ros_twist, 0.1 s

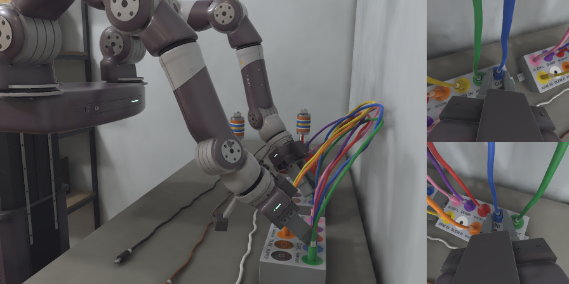R 596 -144 958, 63 35 -69, 49 -87 0, 22. L 596 116 959, 59 -32 -74, -48 -88 0, 22. Base. Camera 612 -810 1257, -27 94 -20, 96 27 0

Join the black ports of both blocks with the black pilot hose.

right_twist: {linear: {x: -0.104, y: -0.056, z: 0.116}, angular: {x: -0.08, y: 0.12, z: 0.04}}
right_gripper: {position: 0.022}
left_twist: {linear: {x: -0.099, y: 0.053, z: 0.121}, angular: {x: 0.10, y: 0.12, z: -0.09}}
left_gripper: {position: 0.022}
cmd_vel: {linear: {x: 0.000, y: 0.000}, angular: {z: 0.00}}
